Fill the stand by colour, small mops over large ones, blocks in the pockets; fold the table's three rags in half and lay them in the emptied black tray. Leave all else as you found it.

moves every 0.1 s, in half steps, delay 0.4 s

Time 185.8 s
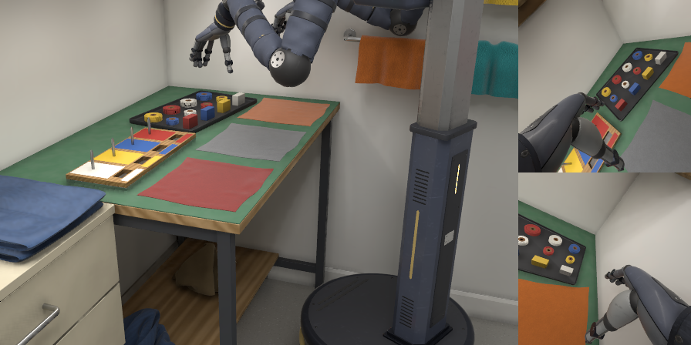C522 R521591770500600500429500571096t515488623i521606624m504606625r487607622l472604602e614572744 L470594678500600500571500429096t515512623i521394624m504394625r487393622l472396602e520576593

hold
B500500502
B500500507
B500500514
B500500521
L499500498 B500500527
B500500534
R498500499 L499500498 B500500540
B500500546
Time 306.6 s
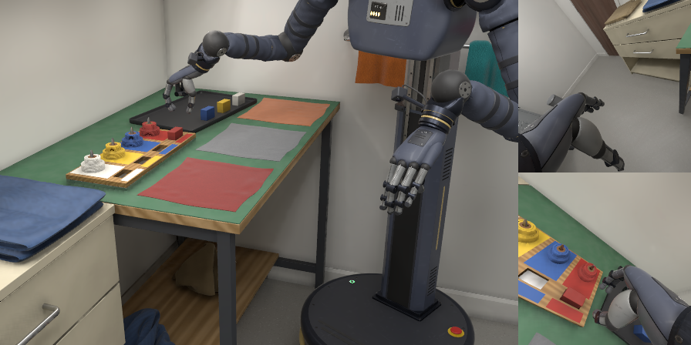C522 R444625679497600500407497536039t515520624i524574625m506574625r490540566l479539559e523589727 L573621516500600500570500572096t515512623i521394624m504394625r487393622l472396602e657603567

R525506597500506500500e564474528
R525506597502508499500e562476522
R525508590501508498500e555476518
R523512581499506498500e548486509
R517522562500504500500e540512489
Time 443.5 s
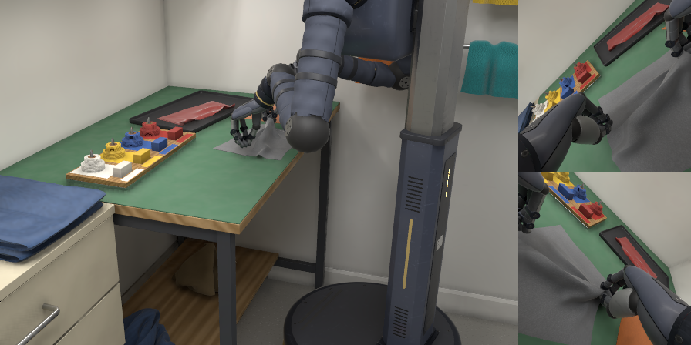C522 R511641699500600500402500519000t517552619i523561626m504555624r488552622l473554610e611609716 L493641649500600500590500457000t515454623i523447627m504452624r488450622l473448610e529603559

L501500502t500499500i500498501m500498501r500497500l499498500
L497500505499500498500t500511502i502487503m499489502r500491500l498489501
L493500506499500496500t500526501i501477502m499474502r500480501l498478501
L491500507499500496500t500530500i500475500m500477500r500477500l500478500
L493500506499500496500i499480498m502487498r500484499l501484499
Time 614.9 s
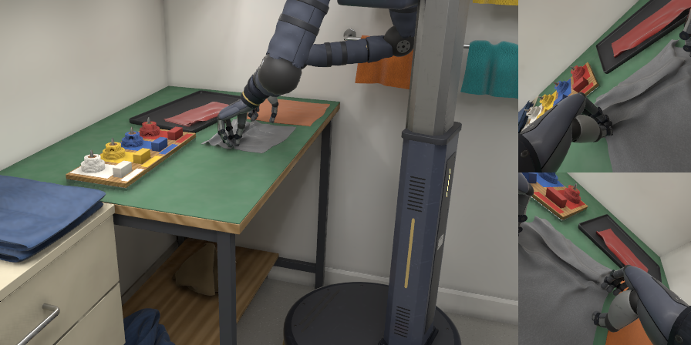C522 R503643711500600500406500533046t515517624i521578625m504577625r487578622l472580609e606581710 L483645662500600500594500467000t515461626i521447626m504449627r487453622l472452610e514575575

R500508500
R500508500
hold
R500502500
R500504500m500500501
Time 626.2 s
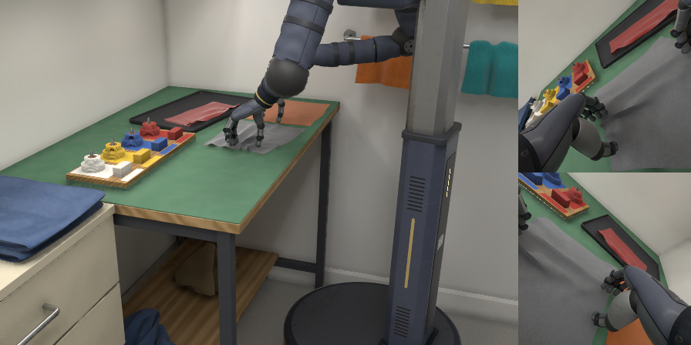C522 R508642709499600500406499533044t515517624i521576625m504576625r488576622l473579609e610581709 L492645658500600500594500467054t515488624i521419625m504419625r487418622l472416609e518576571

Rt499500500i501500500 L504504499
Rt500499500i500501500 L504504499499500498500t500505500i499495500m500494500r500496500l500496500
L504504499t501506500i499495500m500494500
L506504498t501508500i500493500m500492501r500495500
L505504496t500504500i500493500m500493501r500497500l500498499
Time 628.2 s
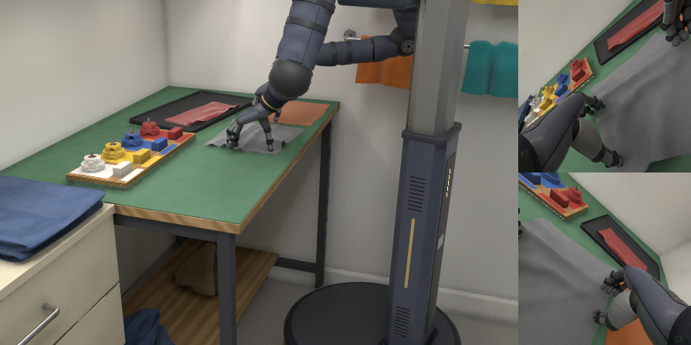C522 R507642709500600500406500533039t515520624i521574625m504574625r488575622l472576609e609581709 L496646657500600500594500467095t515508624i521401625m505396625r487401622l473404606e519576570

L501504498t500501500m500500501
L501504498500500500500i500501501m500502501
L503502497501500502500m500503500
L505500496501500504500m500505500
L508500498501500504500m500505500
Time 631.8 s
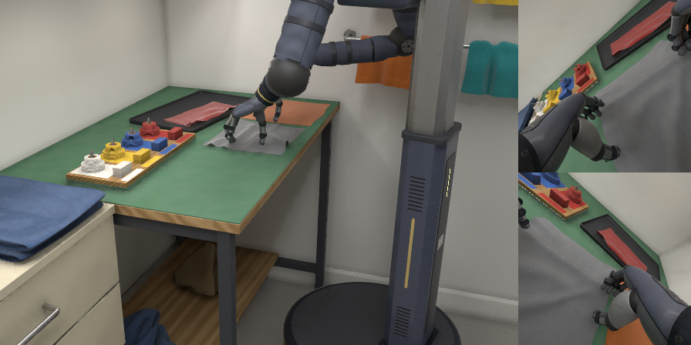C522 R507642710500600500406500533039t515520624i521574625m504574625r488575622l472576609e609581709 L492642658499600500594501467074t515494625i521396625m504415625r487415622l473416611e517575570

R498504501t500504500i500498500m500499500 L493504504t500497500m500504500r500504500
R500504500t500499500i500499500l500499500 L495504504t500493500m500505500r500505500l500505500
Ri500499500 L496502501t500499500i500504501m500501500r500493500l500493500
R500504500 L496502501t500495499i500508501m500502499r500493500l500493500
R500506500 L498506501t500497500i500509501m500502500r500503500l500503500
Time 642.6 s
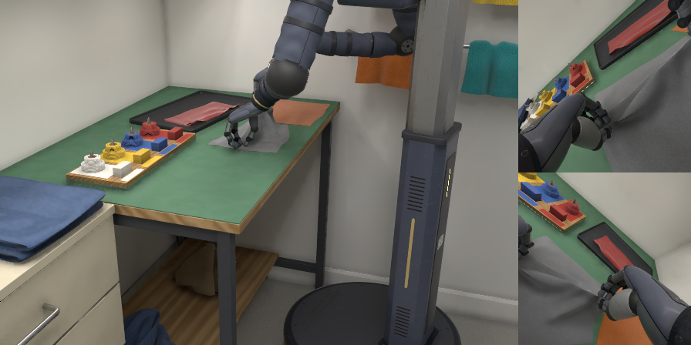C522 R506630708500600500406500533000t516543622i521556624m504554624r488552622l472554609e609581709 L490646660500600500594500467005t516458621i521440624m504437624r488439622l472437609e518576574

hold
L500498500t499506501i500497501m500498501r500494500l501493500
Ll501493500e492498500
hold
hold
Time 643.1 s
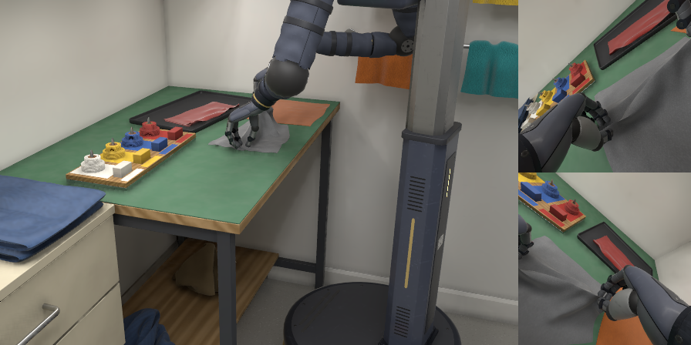C522 R506630708500600500406500533000t516543622i521556624m504554624r488552622l472554609e609581709 L490646660500600500594500467012t516465623i521438625m504438624r488442622l472440609e518576573

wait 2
L500502500
L500504500
L500504500
L500504500
L500504500499500498500
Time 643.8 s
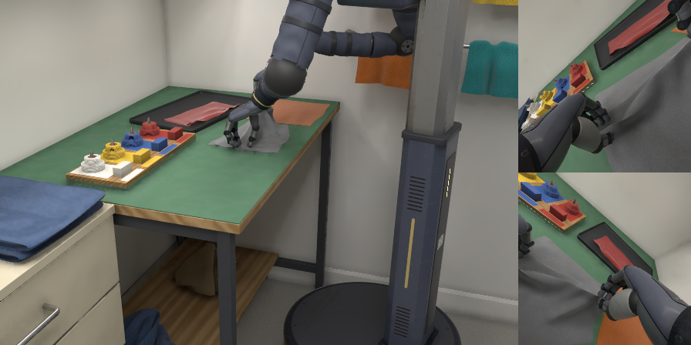C522 R506630708500600500406500533000t516543622i521556624m504554624r488552622l472554609e609581709 L490645660500600500594500467020t515470624i521436626m504436625r488435622l473433609e516576573

hold
Lt501498500i500501500m500501500r500501500l500502500
Li500502500
Lt501496499r500506500l500506500
Lt501491498i500504499m500502500
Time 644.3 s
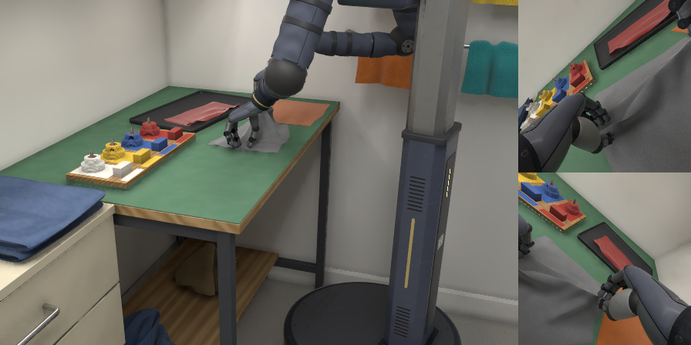C522 R506630708500600500406500533000t516543622i521556624m504554624r488552622l472554609e609581709 L490646661500600500594500467020t515471624i521436626m504436625r488435622l473433609e516576574

Lt501487496i500507498m500503499r500505500l500504500
Lt501488497i500507498m500503499
Li500505498m500503499l500501500
Lt500496499i500503499r500501500l500501500
Lt500497499m500502500r500502500l500502500
Lm500502500
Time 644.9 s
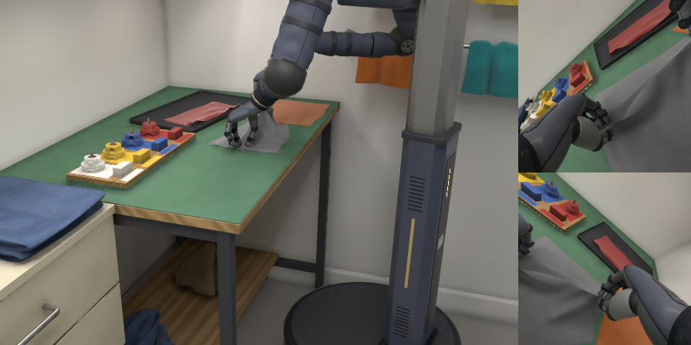C522 R506630708500600500406500533000t516543622i521556624m504554624r488552622l472554609e609581709 L490646661500600500594500467008t516462623i521440625m504438625r488441622l473439609e516576574

Lt500497499i500503500
Lm500502500l500501500
Lt500497499r500501500l500501500
L502500499t500496499i499504499m500502500r500502500l500502500
hold
L500500500m500502500
Lt501495499i500505499r500501500l500501500
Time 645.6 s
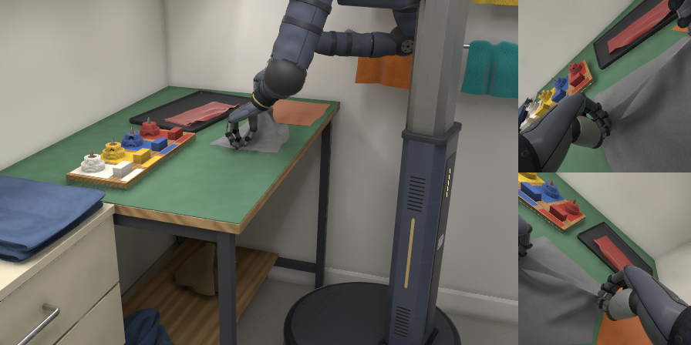C522 R506630708500600500406500533000t516543622i521556624m504554624r488552622l472554609e609581709 L490646661500600500594500467000t516455621i521444624m504442624r488444622l472442609e516576574

L500498500i500505498
L499496498t501495498m500501499r500502500l500502500
L500496500t501494498i500506498m500502500
L500496500
L500494500m500501500
L498492501t500503503i500503501m500503501r500505500l500505500
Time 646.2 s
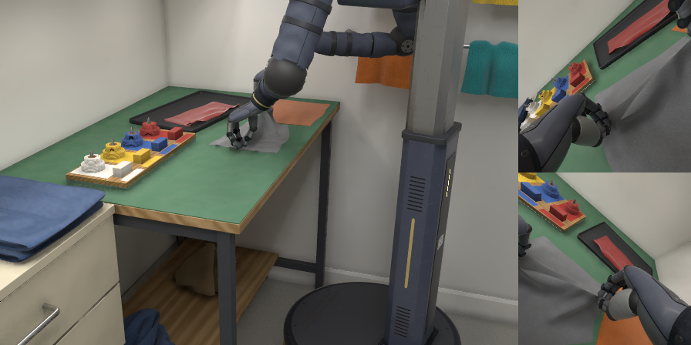C522 R506630708500600500406500533000t516543622i521556624m504554624r488552622l472554609e609581709 L490646660501600500594499467000t515454622i521445625m504445624r488447622l472445610e516576574

L500494500
L500496500t500500502i500505500m500504501
Lt500496500i500507498m500505500
Li500505499m500501500
Lt501492497i499506498m500502499
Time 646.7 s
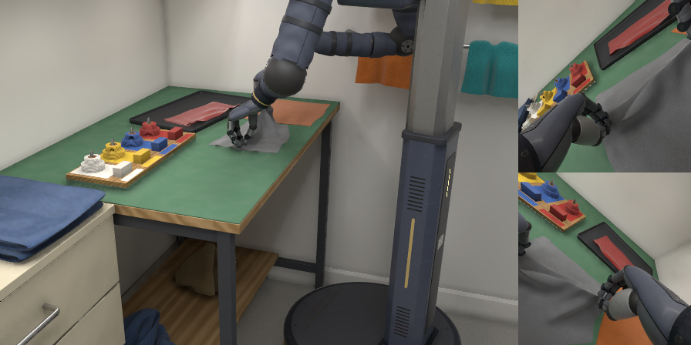C522 R506630708500600500406500533000t516543622i521556624m504554624r488552622l472554609e609581709 L490645660501600500594499467000t515455623i521445626m504446625r487449622l472447610e516576573

Lt501487495i498509497m500503498
Lt501484494i498511496m500505498
Lm501504498
Lm501504498
hold
hold
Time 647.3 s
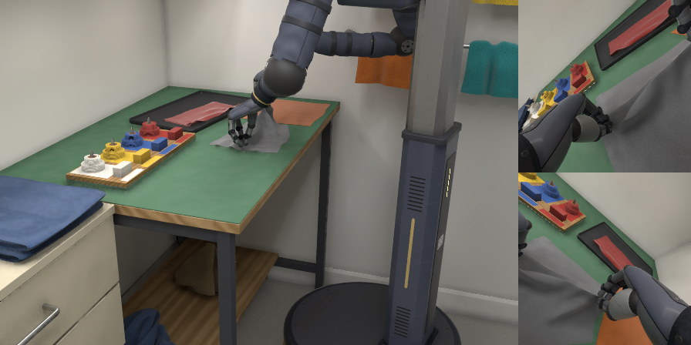C522 R506630708500600500406500533000t516543622i521556624m504554624r488552622l472554609e609581709 L490644660501600500594499467000t514455624i521448626m504450626r488453622l472451610e516576573

hold
Lt501501500i500502499m500500499r500496500l500496500
Lt501502499i501502499
Lt500501499m499500500
Lt500497499i500503499
Lt500492498i499506498m500502499r500504500l500504500
Lt501487496i499508497m501504498
Lt502484495i499511496
hold
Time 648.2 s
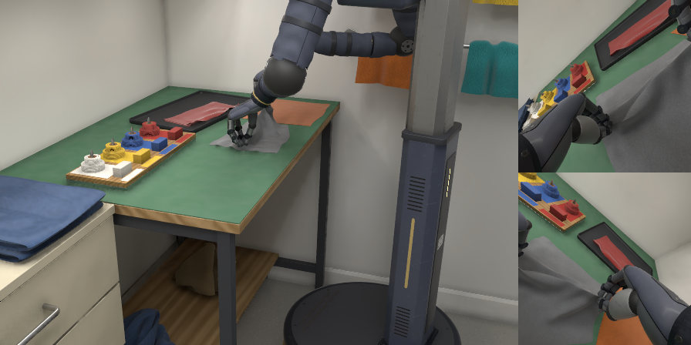C522 R506630708500600500406500533000t516543622i521556624m504554624r488552622l472554609e609581709 L490644660501600500594499467000t515458624i522448626m504450625r488449622l472447609e516576573

Lm500504498
hold
hold
hold
hold
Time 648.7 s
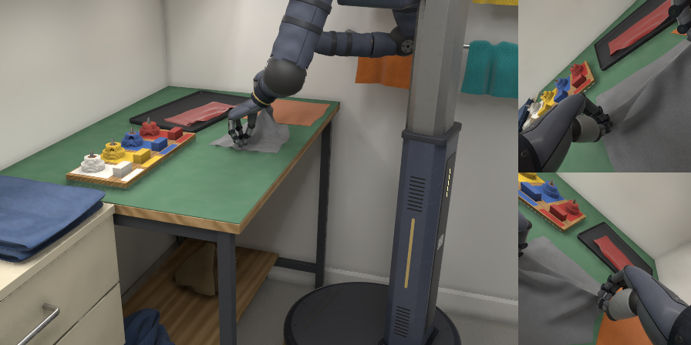C522 R506630708500600500406500533000t516543622i521556624m504554624r488552622l472554609e609581709 L490644660501600500594499467000t514454624i523448626m504450625r488453622l472451609e516576573

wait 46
L500498500t502488495i498510496r500499500l500499500
L501494502501500502500t502494497i498506498m501501499r500497500l500497500
L501492502t501507500i499496500m500493500r500490500l499490500
L502494499t501506500i499498499m500496500r500493500l499494500
L502494499t500513500i500489500m500490500r500491500l500488500
L502496499t500505500i500497499m500497500r500497500l501496500
L502498499t500510500i500491500m500490500r500491500l500492500
Li499494500r500491500l501493500
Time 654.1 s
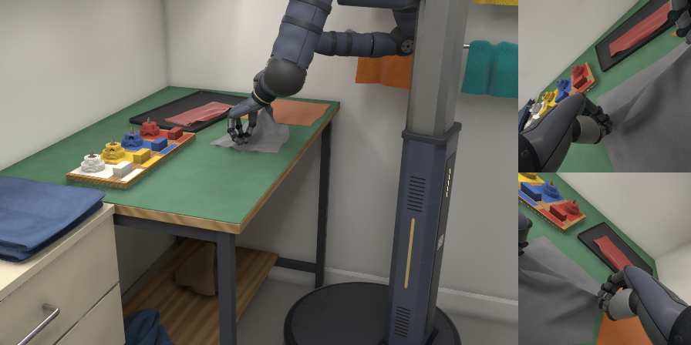C522 R506630708500600500406500533000t516543622i521556624m504554624r488552622l472554609e609581709 L490643661500600500594500467000t515458624i522447626m504447625r488447622l472445609e516576573

L502500499r500493500
hold
Li500499500
Lt500504500i500497500m500497500r500497500l500497500
L502498499
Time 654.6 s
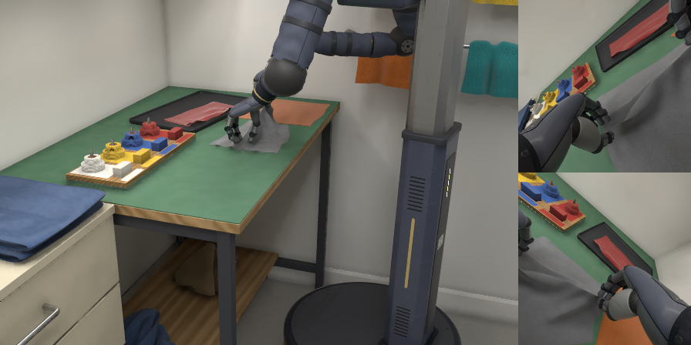C522 R506630708500600500406500533000t516543622i521556624m504554624r488552622l472554609e609581709 L491642661500600500594500467020t515470624i521436626m504435625r488435622l472433610e516576573

L504500499t500504500i500496500m500497500r500496500l500496500
Lt500504500i500496500m500497500r500496500l500496500
L504502499t500504500i500496500m500496500r500496500l500496500
L506502498t500505500i500496500m500495500r500496500l500496500
L506504498l500497500
L504506499t500505500i500495500m500495500r500495500l500495500
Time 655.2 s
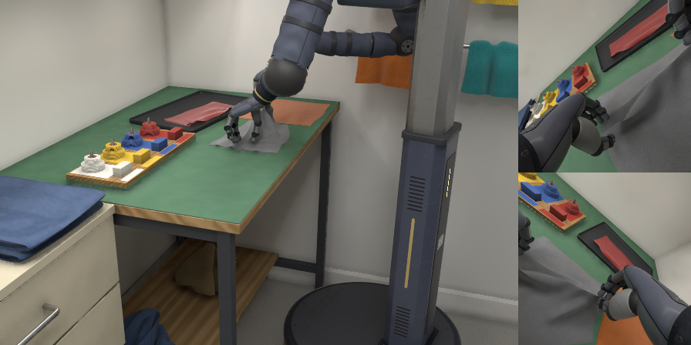C522 R506630708500600500406500533000t516543622i521556624m504554624r488552622l472554609e609581709 L491642660500600500594500467029t515475624i521431626m504431625r487431622l473429609e517576572

L502506499
L502508499t500505500i500495500m500495500r500495500l500495500
R502500499 L502508499
R502502499 L502510499
R504502499 L502510499
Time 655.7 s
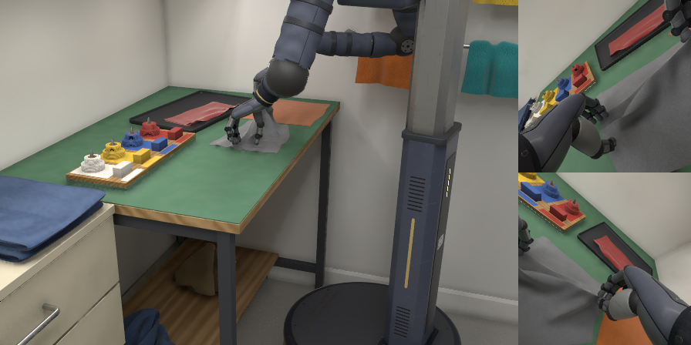C522 R506630708500600500406500533000t516543622i521556624m504554624r488552622l472554609e609581709 L493643660500600500594500467043t515482624i521424626m504424625r487424622l473421610e518576572

R504502499 L500508500
R503502497 L500506500t500502500i500498500m500498500r500498500l500498500
L502504499
R501502498 L504504499t501503500i500495499m501496500r500497500l500497500
R504504499 L504504499t501504500i500494499m501495500r500497500l500497500
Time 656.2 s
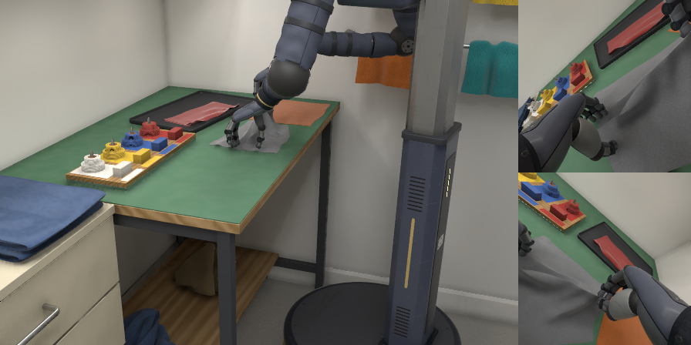C522 R506631708500600500406500533000t516543622i521556624m504554624r488552622l472554609e609581709 L493646660500600500594500467051t515486624i521421626m504420625r487420622l472418610e518576573

R504504499 L506504498t501505501i500494500m501495501r500497500
R504502499 L506504498t501508501m500493501r500496500l500497500
R504502499 L508504498m500493500
L507504496t500509499i500498500m500492500r500496500l500498499
R502502499 L505504496t500510499i500497500m500491500r500496500l500496499
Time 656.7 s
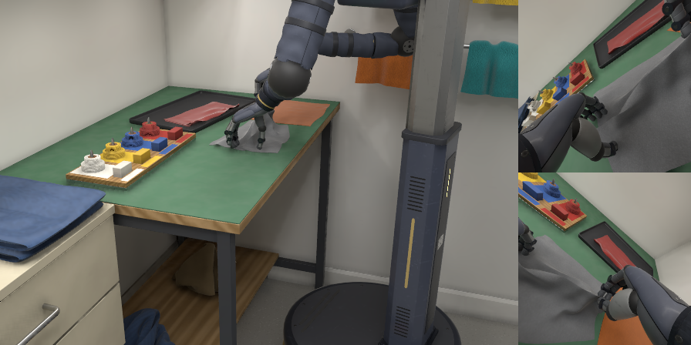C522 R507631707500600500406500533000t516543622i521556624m504554624r488552622l472554609e610581709 L493646660499600500594501467057t515488624i521415625m504417625r487416622l472413610e519577573

R501502498 L505504496t500509499i500497500m500493500
R503502497 L505504496t500506499i500496500m500491500r500496500l500497499
L503504497t500500501m500492501l500498499
R502502499 L504504499t500500501i500496500m500491501r500496500l500496499
L504504499
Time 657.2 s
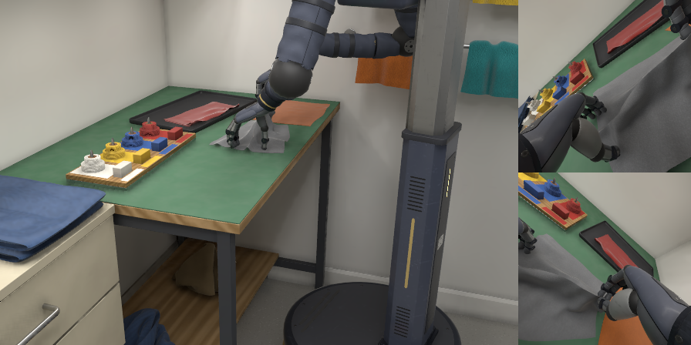C522 R508632707500600500406500533000t516543622i521556624m504554624r488552622l472554609e611581709 L495646659500600500594500467072t515497624i521412625m504410625r487411622l472410609e519577572

R500504500 L503504497t500502500i500496500m500492500r500496500l500497499
L503506497t500503499
R502502499 L503506497t500506499i500496500m499493500r500496500l500496498
L505504496
L505504496t500507499i500496500m499493500r500496500l500497498
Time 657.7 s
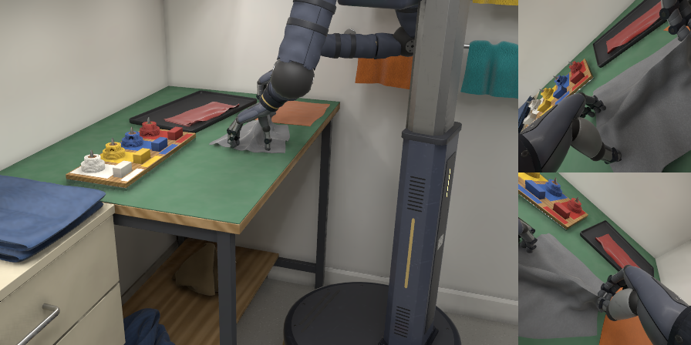C522 R509632706500600500406500533000t516543622i521556624m504554624r488552622l472554609e612581708 L496646659499600500594501467082t515501625i521406625m504402625r487406622l472404607e520577572

R500500500 L503506497t500505499i500498500
L503504497m500496500
Lt500499501m500498500
hold
L499504498m500501500
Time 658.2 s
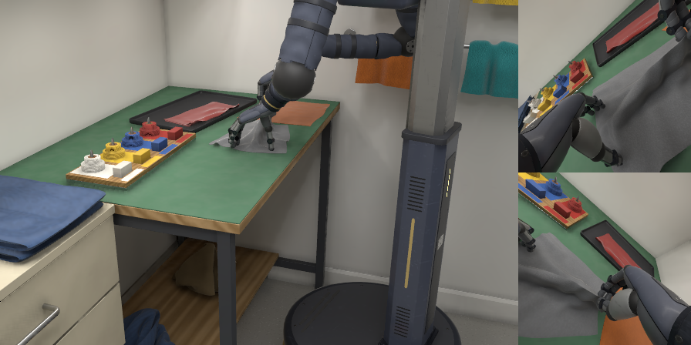C522 R509633706500600500406500533000t516543622i521556624m504554624r488552622l472554609e612581708 L497646659499600500594501467094t515507624i521400625m504396625r487400622l472401605e521577571

Lt500498501m500502500
Lt500495501i500502500m500501500r500504499l500503502
Lt500490502i500505501m500503501
Lt500486503i500506502m500504501
Li500505501
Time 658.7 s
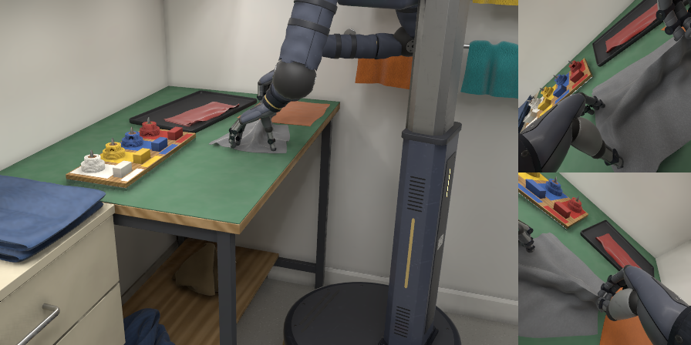C522 R509633706500600500406500533000t516543622i521556624m504554624r488552622l472554609e612581708 L498646658499600500594501467096t515509624i521399625m504394625r487399622l472399604e521577571

hold
Lt501492501i500504500
hold
Lm500503500
Lt501498500i500499500r500501500l501501500
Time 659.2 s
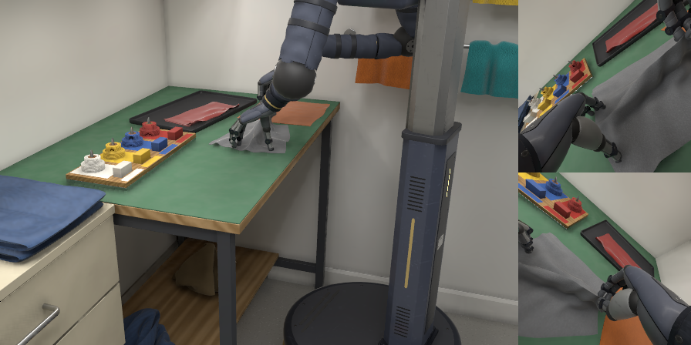C522 R509633706500600500406500533000t516543622i521556624m504554624r488552622l472554609e612581708 L498646658500600500594501467087t514501626i521403627m504396625r487403621l472402606e521577571

Lt501501499i500498499m500501500
Lt501502499
L499502498t501501500m500501501r500502500l500501501
L499500498t501494500i500503500m500504500
L498498499r500502500l500502501
L498496499t500490500i500505501m500505500
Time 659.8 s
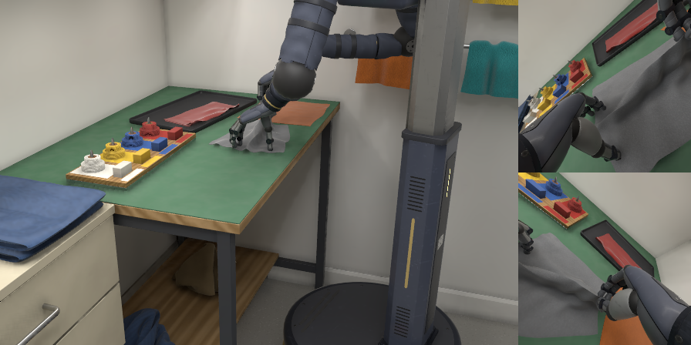C522 R509633706500600500406500533000t516543622i521556624m504554624r488552622l472554609e612581708 L498646658500600500594500467084t515500625i521405626m504397625r487404621l473403606e521577571

L498494501t500489500i500507501m500505501r500503500l500503501
L500492500t500490499i500507500m500505500r500504500l500503501
L498490501t500495499m500504500r500505500l500503501
L496492501t500510499i500497499m500504500r500502500l500501500
L494492502t500503500m500501500r500503501l500502501
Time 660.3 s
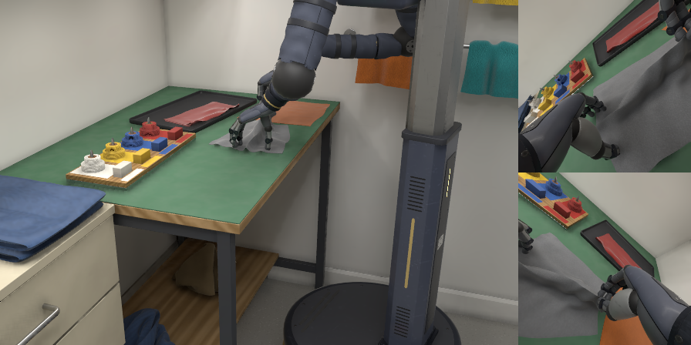C522 R509633706500600500406500533000t516543622i521556624m504554624r488552622l472554609e612581708 L497645658500600500594500467071t515492625i521409626m504402625r487406621l473405607e521577571

L495492504t500501500i500497500
L493492504t500499500i500502500m500502500r500503500l500505501e488498503
L491494505i500504500m500505500r500503500
R498498501 L490496503t500499500m500507500r500505500l500504500
R498498499 L491498505i500504500r500505500l500503500
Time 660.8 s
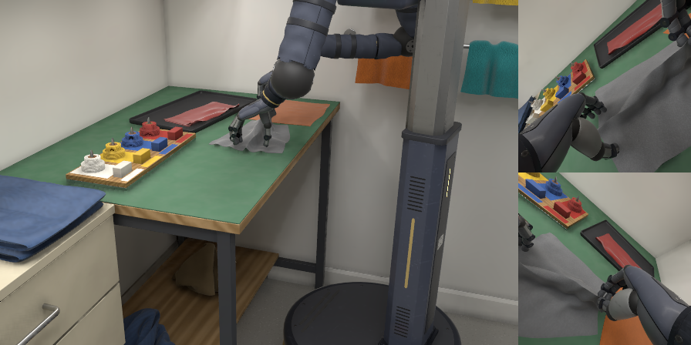C522 R509633706500600500406500533000t516543622i521556624m504554624r488552622l472554609e612581708 L497643658500600500594500467066t515490625i521411626m504408625r487411622l472409608e520576571

R498498499 L491498505t500497500i500504500m500505500r500505500l500504500
R498498499 L491498505t500497500i500504500m500505500r500504500l500504500
R498496501 L492500502t500497500i500505500m500505500r500505500l500504500
R498496501 L492502502t500496500i500505500m500505500r500504500l500504500
R498496501 L493502504i500505500m500505500r500505500l500504500
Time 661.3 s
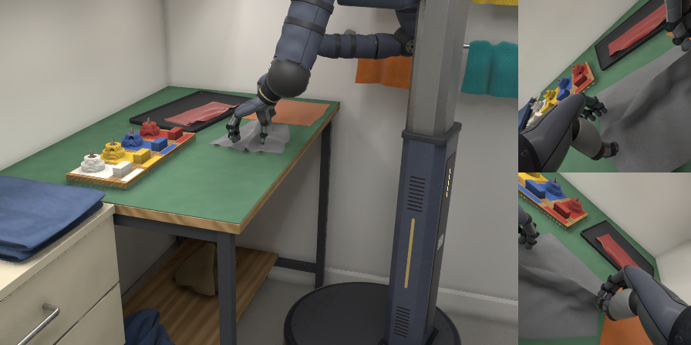C522 R509632706500600500406500533000t516543622i521556624m504554624r488552622l472554609e612581708 L494642660500600500594500467057t515488625i521417626m504415625r487418622l473417609e518576572

R498496499 L495502504t500496500i500506500m500505500r500504500l500504500
R498496499 L496502501t500496500i500506500m500505500r500505500l500504500
R498496499 L496502501t500496500i500506500m500505500r500504500l500504500
R498496499 L497502503t500495500i500504500m500505500r500504500l500504500
R498496499 L497502503t500495500m500505500
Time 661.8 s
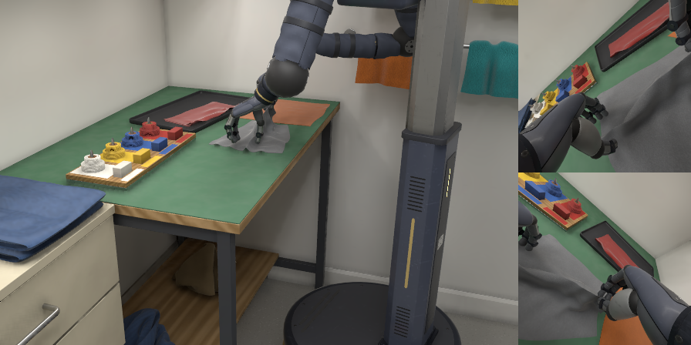C522 R508632706500600500406500533000t516543622i521556624m504554624r488552622l472554609e611581708 L492642661500600500594500467046t515484625i521424626m504422625r487425622l473423609e517576573

R496496501 Lt500497499i500503499m500501499
R496496501 L500504500t500498500i500501500m500502500
R498496501 L500508500
L500510500
R499498498 L500510500
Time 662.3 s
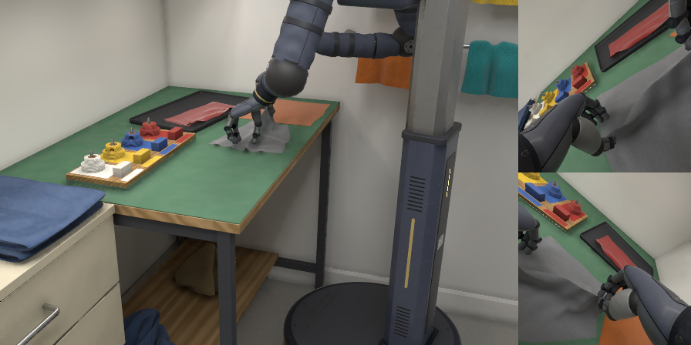C522 R507631706500600500406500533000t516543622i521556624m504554624r488552622l472554609e611581708 L491643661500600500594500467031t515477625i521431626m504430625r487431622l472428609e517576573

R498498499 L500508500
L500508500
R500498500 L500508500
R500498500
R500498500 L502504499
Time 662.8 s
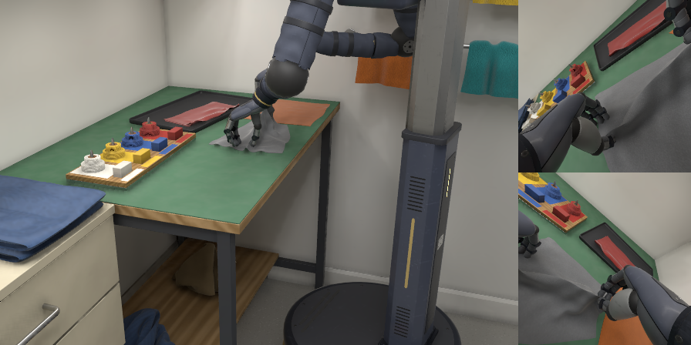C522 R507630706500600500406500533000t516543622i521556624m504554624r488552622l472554609e610581708 L491645661500600500594500467029t516476625i521432626m504431625r487431622l472429609e517577574

R498498501
R498496499
R499496498 Lm500499500
R499494498 Li501499500
R499492498
